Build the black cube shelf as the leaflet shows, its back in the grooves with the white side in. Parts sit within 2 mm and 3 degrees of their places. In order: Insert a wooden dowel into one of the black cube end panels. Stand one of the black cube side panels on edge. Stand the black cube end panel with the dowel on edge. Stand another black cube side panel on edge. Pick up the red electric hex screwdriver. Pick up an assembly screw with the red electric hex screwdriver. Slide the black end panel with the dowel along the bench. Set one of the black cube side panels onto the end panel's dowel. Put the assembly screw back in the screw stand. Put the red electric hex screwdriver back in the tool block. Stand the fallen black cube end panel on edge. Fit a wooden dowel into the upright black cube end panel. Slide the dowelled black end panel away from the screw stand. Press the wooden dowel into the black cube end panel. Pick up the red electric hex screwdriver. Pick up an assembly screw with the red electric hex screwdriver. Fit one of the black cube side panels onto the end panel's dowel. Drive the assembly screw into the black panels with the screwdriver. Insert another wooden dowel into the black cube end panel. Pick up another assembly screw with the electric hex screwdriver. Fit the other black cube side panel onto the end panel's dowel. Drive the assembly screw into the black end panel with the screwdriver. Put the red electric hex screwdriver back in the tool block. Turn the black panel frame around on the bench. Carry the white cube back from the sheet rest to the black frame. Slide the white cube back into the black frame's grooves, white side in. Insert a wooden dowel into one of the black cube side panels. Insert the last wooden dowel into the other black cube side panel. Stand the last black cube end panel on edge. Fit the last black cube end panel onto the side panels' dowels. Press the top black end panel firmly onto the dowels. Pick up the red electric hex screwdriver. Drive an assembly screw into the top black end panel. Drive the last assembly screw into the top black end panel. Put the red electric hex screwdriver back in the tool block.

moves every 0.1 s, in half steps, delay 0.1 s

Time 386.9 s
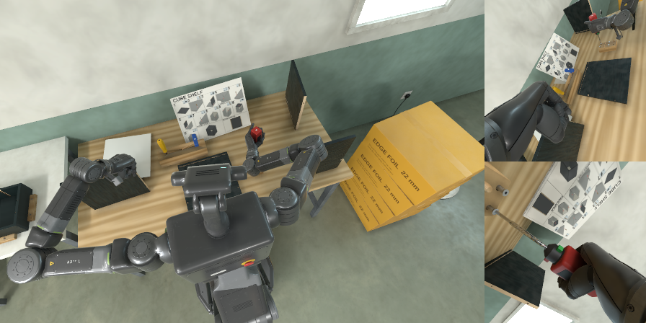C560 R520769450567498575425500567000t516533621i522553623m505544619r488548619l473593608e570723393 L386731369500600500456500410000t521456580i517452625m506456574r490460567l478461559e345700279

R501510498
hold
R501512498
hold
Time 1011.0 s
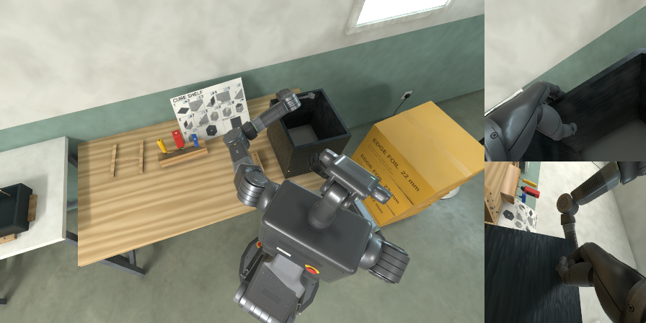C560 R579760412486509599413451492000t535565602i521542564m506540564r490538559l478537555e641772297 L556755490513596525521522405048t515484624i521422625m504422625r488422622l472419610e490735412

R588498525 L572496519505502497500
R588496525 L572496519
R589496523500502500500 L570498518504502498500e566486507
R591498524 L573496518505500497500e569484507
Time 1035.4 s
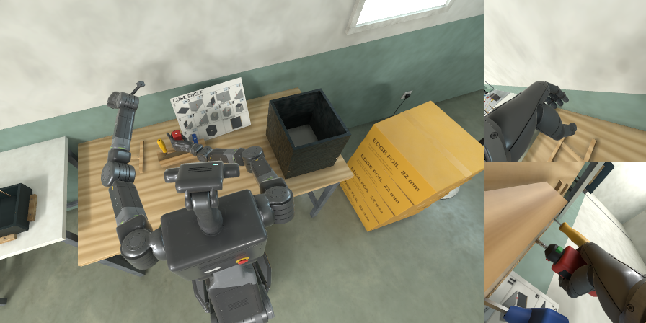C560 R406781457461500592408500461000t516537620i520554622m505544619r487549620l472588610e510743393 L355730464488593534584528454047t515484624i521422626m504422625r487421621l473420609e381714359

Ri500481492r501496499l501499500
hold
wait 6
R501482496t504533483m500498498
R501466496
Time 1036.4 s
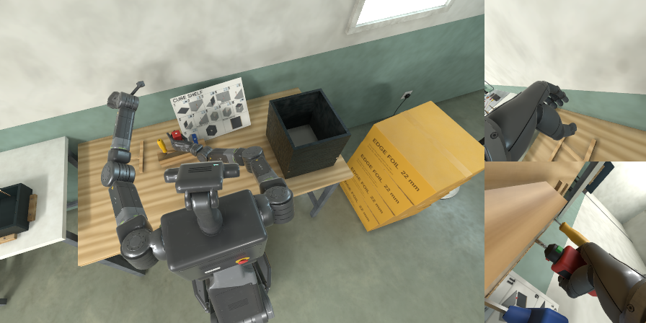C560 R406781457461500592408500461000t516536621i521554623m505544620r488549620l472587610e510743393 L355730464488593534584528454047t515484624i521422626m504422625r487421621l473420609e381714359

R501440496e522478518
R502428494t503532484
R501420496
R500422497
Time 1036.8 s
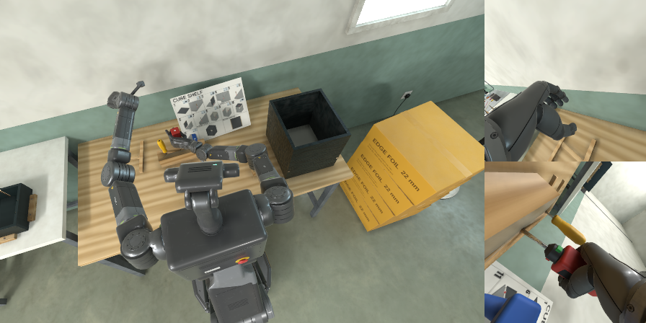C560 R406773457461499592408501461000t516536621i521554623m505543618r488549620l472587610e514740396 L355730464488593534584528454047t515484624i521422626m504422625r487421621l473420609e380714359

R500430497
R501444498
R504466498t502531486i499481492
hold
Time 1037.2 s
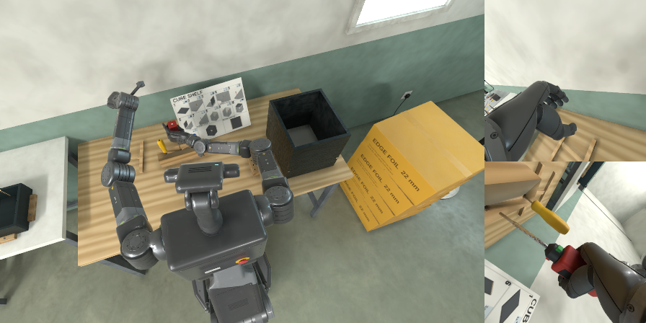C560 R406760456461500592408500461000t516536620i521554623m505543618r488549620l472587610e518735399 L355730464488593534584527454047t515484624i521422626m504422625r487421621l473420609e381714359

R504496498
hold
Ri500480491m500498499l500501500
hold
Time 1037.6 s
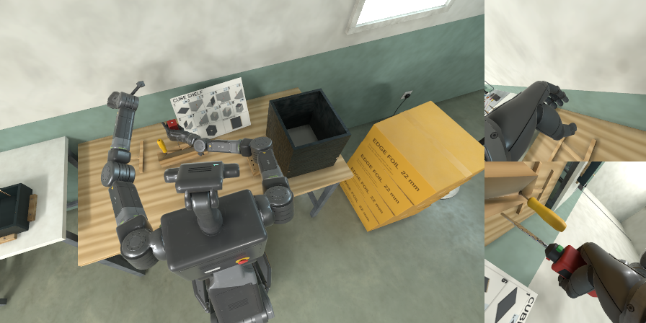C560 R406759457461500592408500461000t516536621i519555623m505543618r488549620l472587610e519734399 L355730464488593534584527454047t515484624i521422626m504422625r487421621l473420609e381714359

hold
Ri499482493l500501500
hold
hold
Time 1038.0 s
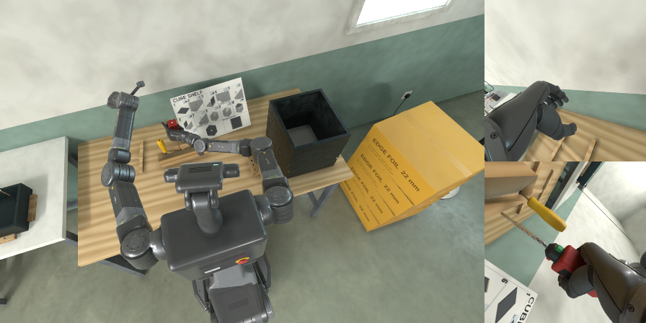C560 R406759457461500592408500461000t516536621i518555623m505543618r488548620l472589609e519734399 L355730464488593534584528454047t515484624i521422626m504422625r487421621l473420609e381714359

Rt502531486i503478491m500501501r500499500l501502499
R501496496
R496496479498498499500 L516498500
R491496454498494496500t501530486i500479491r500499500l500503499 L529498503498500499500
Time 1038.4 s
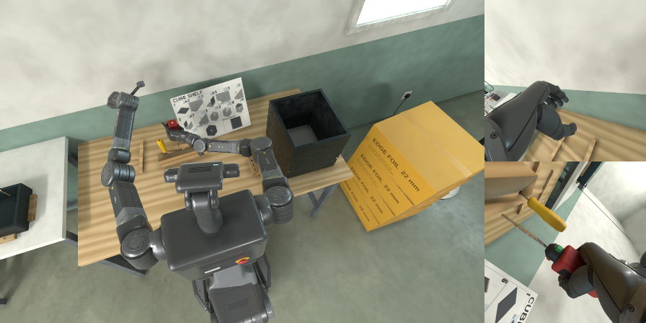C560 R406759456461500592408500461000t516536621i519556623m505544619r488548620l472589609e519734399 L355730464488593534584527454047t515484624i521422626m504422625r487421621l473420609e381714359

R486496425498492496500e504484508 L549500509497502497500
R483498404498490496500i499481492e501482508 L560500512496502499500
R480498391499488494500t501530487i498483493e495482506 L568500514496502499500
R478500390498488493500e489484504 L570500512496502499500
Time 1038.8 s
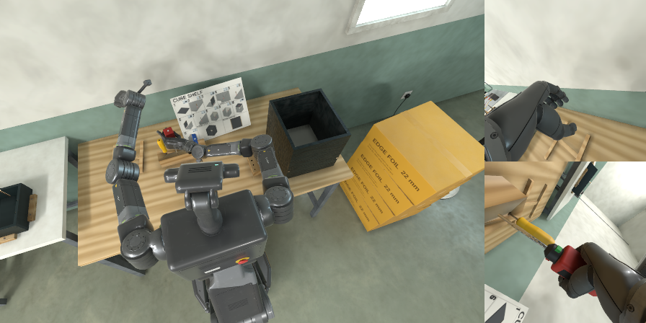C560 R403759442456502590410502456000t516536621i522555623m505544619r488550621l472591609e520732400 L364731466489594532584526453047t515484624i521422626m504422625r487421621l473420609e384714361

R478498390498488493500e485486503 L570502512497502497500
R477500389497488495500e476488501 L567504513497502497500
R477498389498488496500e474490500 L566502514497502497500
R477498392499490494500e468492498 L567498513497502497500
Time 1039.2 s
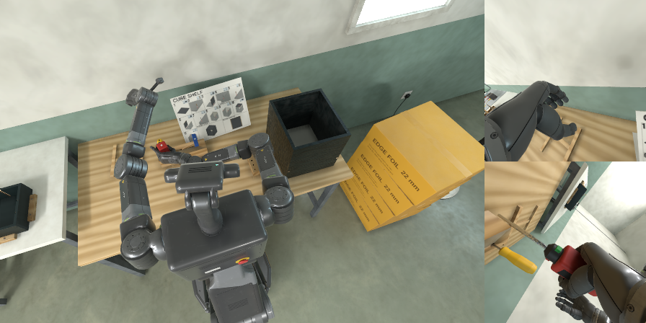C560 R398760420449504586414505449000t516536621i522555623m505544619r488550621l472591609e517729401 L376732469491595529584523451047t515484624i521422626m504422625r487421621l473420609e392712365

R482498408499490494500e470496496 L558500511496502499500
R487498433498492496500r501497498e477496497 L543500507
R493498461e486496499 L526498503498502499500
Rr501495497l500501500
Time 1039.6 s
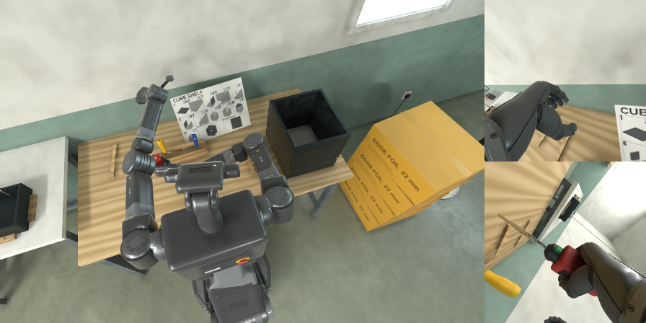C560 R394760404444506583418507444000t516536621i522555623m505544619r488549620l472591608e512728400 L386732471492596527584521450047t515484624i521422626m504422625r487421621l473420609e400709368

R501498496498500499500
L500498497
R501496498
hold
B500500498
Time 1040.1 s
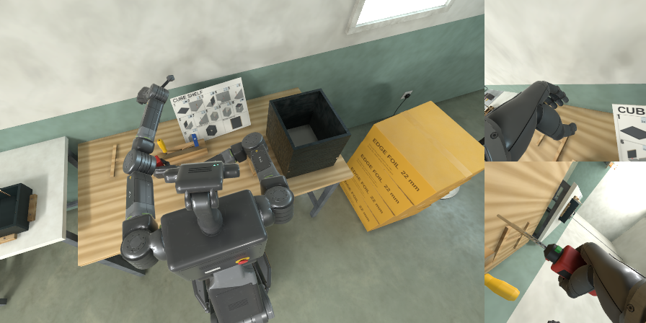C560 R394760403444507583418507444000t516536621i522555623m505544619r488548619l473593608e511728400 L387732471493596527584521449047t515484624i521422626m504422625r487421621l473420609e401709368

B500499491
B500498479
R503496500 B500497467
B500496456
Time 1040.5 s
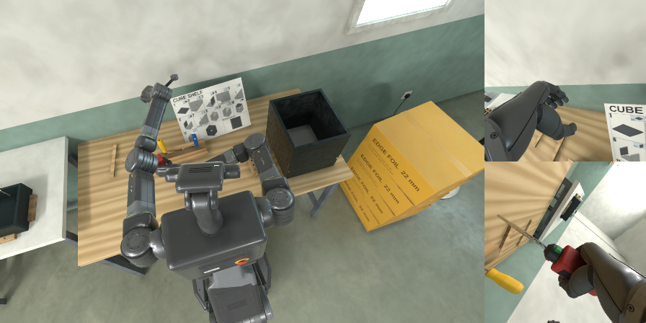C560 R397760405446507584416507446000t516536621i522555623m505544619r488548619l473593608e514728399 L391733474494596528582521447047t515484624i521422626m504422625r487421621l473420609e403709370

B500495446
B500495437
B500494429
B500494425
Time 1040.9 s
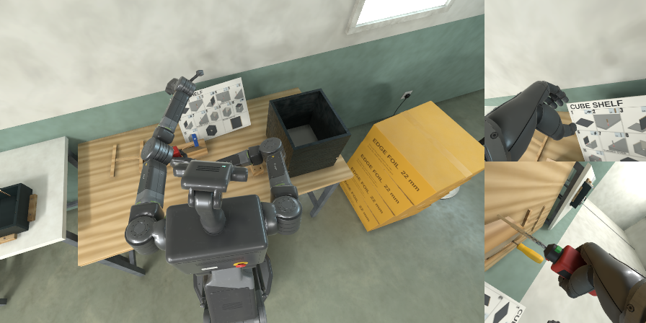C560 R418760419462507592408507461000t516536621i522555623m505544619r488548619l473593608e529728393 L424733487499596528572521433047t515484624i521422626m504422625r487421621l473420609e415709381

Rt502529488l500499500 B500493420
B500493418
B500493417
Rl500497501 B500493419
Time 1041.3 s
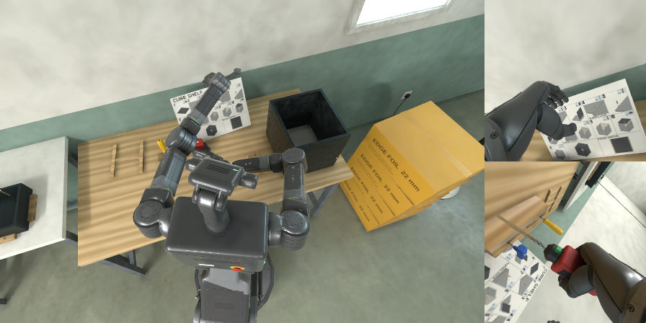C560 R448760430483507598402507483000t516536621i522555623m505544619r488549620l473592608e550728380 L470733494505596528555521419047t515484624i521422626m504422625r487421621l473420609e436709393

B500494423
Rt502530487m500499499 B500494428
B500495435
B500495443
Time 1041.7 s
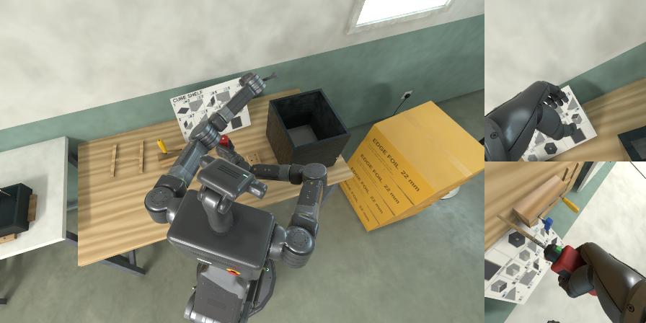C560 R475760433503507600400507502000t516536621i522555623m505544619r488549620l474590609e568728362 L510733492510596526538521410047t515484624i521422626m504422625r487421621l473420609e460709401

B500496452
B500497463
B500498475
Rl498499500 B500499487
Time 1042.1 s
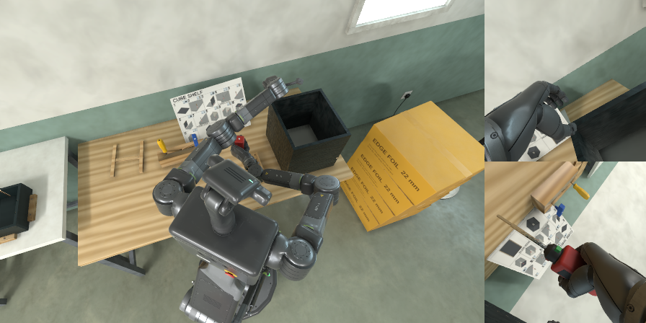C560 R497760432518506598402507517000t516536621i522555623m504543619r488548620l474590609e577728349 L540732486514596525524521405047t515484624i521422626m504422625r487421621l473420609e476709402

hold
hold
R500496503 B500500500
R509496518
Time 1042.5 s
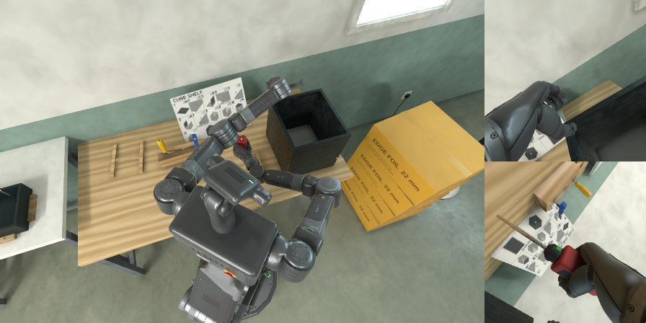C560 R498760432519507598402507519000t516536621i522555623m504543619r488549620l472589608e578728347 L542732485514596524523521405047t515484624i521422626m504422625r487421621l473420609e478709403

R521496538t503530487m500498499l500498500
R535498564
R542500578e488500508
R539498573l499498500e485500509
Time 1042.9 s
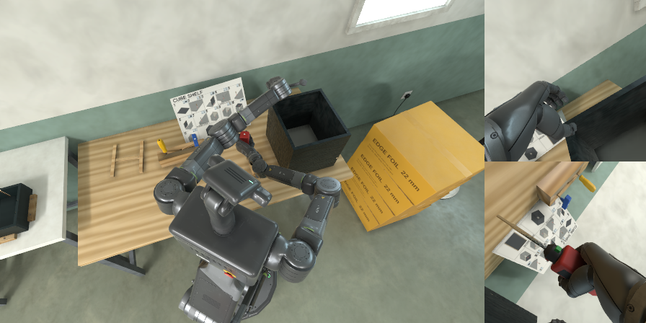C560 R503760441520506598402507519000t516536621i522555623m504543618r488548620l473588608e578728347 L542732485514596524522521405047t515484624i521422626m504422625r487421621l473420609e478709403

R529498554e487500507
R516496528
Rm501498499l500497500
hold
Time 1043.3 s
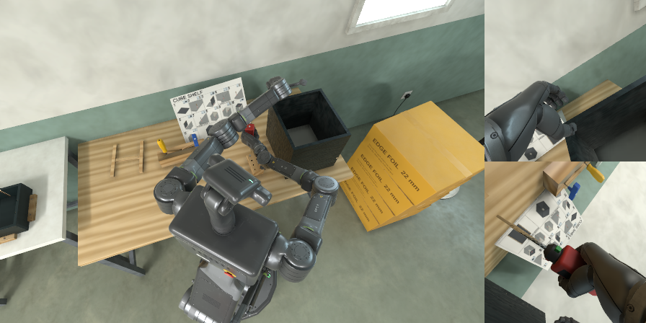C560 R508761451519507598402507519000t516536621i522555623m504543618r488548620l472586608e576728348 L542733485514596524522521405047t515484624i521422626m504422625r487421621l473420609e478709403

R500496497
Rm500498498l500497500
hold
hold
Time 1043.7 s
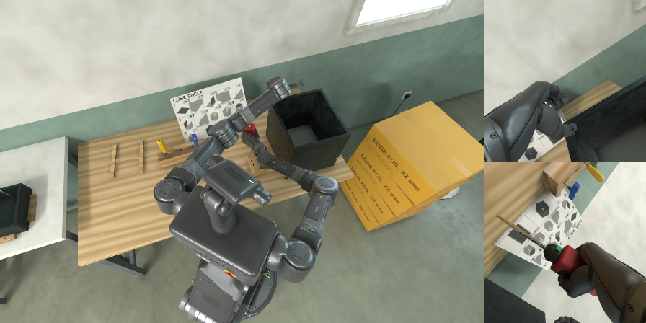C560 R508761451519506598402507519000t516536621i522555623m505543618r488549620l473583608e575729348 L542733485514596524522521405047t515484624i521422626m504422625r487421621l473420609e478709403

Rl499498501
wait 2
R501512496500502503500
R502526494503502505500
R502534494502502507500
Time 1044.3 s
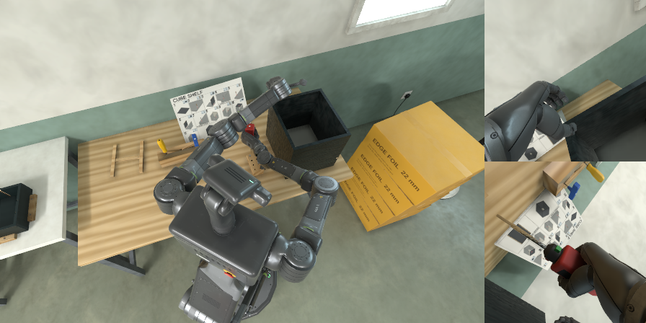C560 R508761451520506598402507519000t516535621i522555623m506543618r488548620l472580609e575729348 L542732485514596524522521405047t515484624i521422626m504422625r487421621l473420609e478709403

R502526494503500505500
R502518494502500504500
R502512494502500504500
R501504496t502531486i497483494m499497498r500497499l501500500
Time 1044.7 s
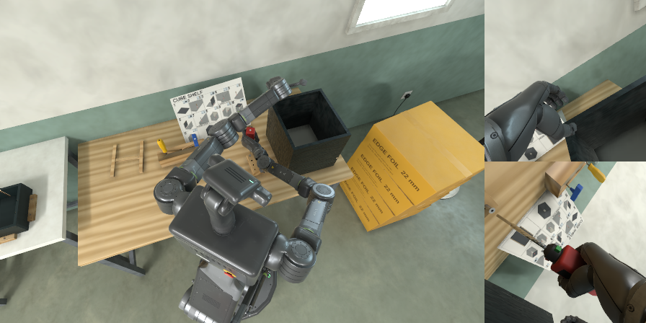C560 R509767450520505598402503520000t516535621i522555623m506543618r488548620l472580609e574738344 L542733485514596524522521405047t515484624i521422626m504422625r487421621l473420609e478709403

hold
Ri499481493m499501502r501496498
hold
Ri502478491l499501500
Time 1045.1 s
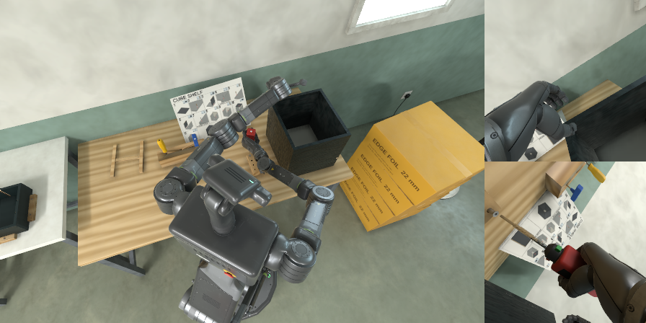C560 R509768450520505598402501520000t516536621i517557624m505541618r488548619l473580609e573740343 L542732485514596524522521405047t515484624i521422626m504422625r487421621l473420609e478709403

Rt503533484i503475488r500498499l499497500
Rt503532485i502476489m500498497r500499500l500498500
Ri499481492m500497497l501498500
Ri499483493r500498499l501498500
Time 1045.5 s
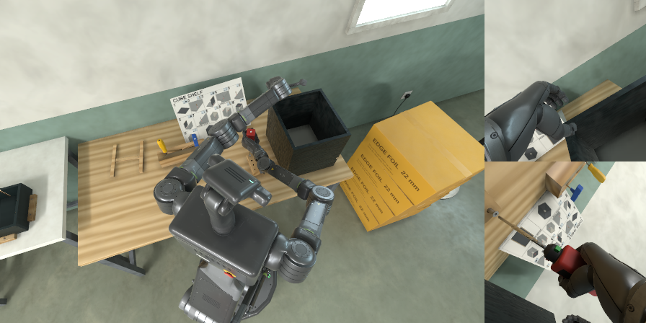C560 R509768450520505598402501520000t516536621i521554623m505542618r489547619l473579609e573740343 L542733485514596524522521405047t515484624i521422626m504422625r487421621l473420609e478709403

hold
Ri501480492m500502502
R498496499496500499500
hold
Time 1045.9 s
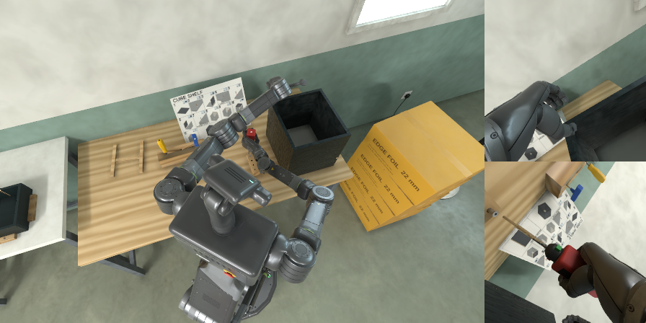C560 R509768450520505598402501520000t516536621i519555623m505542618r488546618l474577609e573740343 L542733485514596524522521405047t515484624i521422626m504422625r487421621l473420609e478709403

R500496500496500499500i497482493
hold
R501496498497502500500
hold
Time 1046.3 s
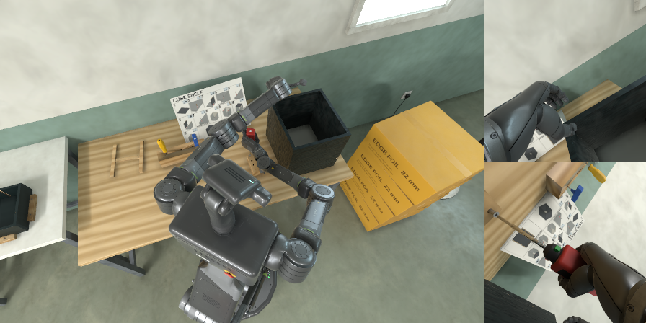C560 R509769450520507598402502520000t517536621i523555623m505543619r488547619l474578609e573738344 L542733485514596524522521405047t515484624i521422626m504422625r487421621l473420609e478709403

hold
hold
hold
Ri497481492r500499500
hold
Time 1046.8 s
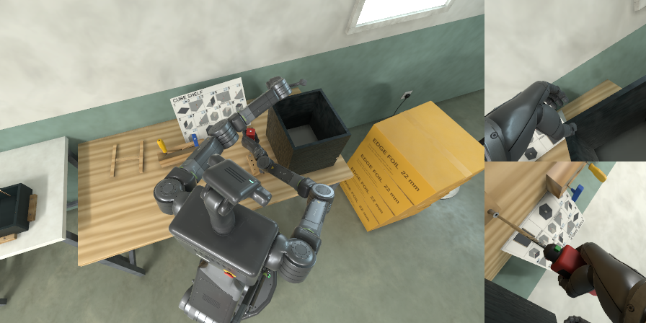C560 R509769450521507597402502521000t517536621i522556624m505543619r488547619l474578609e573738344 L542733485514596524522521405047t515484624i521422626m504422625r487421621l473420609e478709403

hold
hold
Ri496483493r500497499
R500498497502498501500
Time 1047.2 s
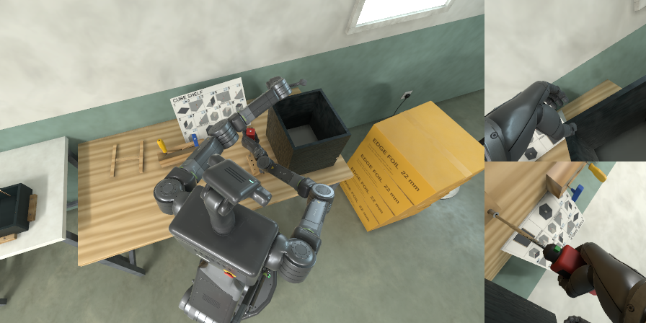C560 R509769450521507597402502521000t517536621i524555623m505543619r488548619l474578609e573738344 L542733485514596524522521405047t515484624i521422626m504422625r487421621l473420609e478709403

R500500497
Ri493486495l500499500
R500500497
R498502499i494484494m500499500l501499500
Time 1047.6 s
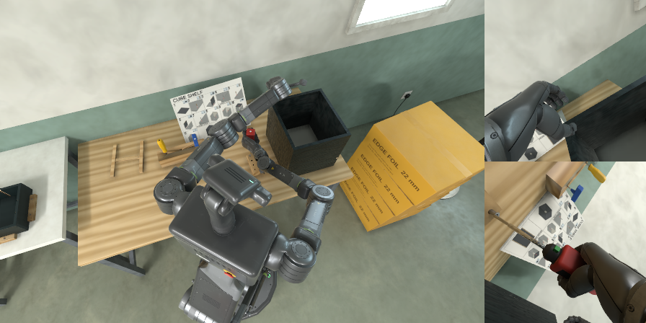C560 R509769450520506598402502520000t518536621i525555624m505544619r488548620l475578609e573739344 L542733485514596524522521405047t515484624i521422626m504422625r487421621l473420609e478709403

R498504499i496480492
R500504497
R500504497
R500504497t502530486m500497497r501497499l500499500
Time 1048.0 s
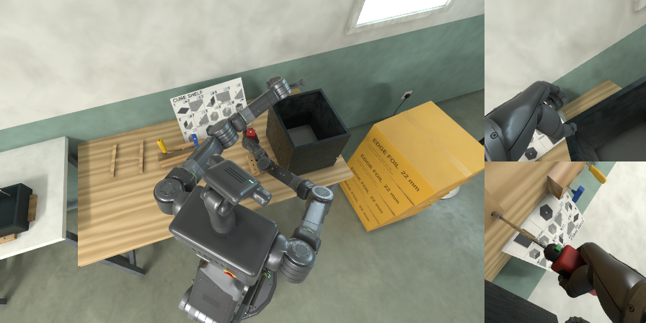C560 R509770450520507598402502520000t516537621i520556624m505543620r488548620l474578609e573740343 L542732485514596524522521405047t515484624i521422626m504422625r487421621l473420609e478709403

R498506499
Ri500480491m499500500l501500500
R500506497
hold
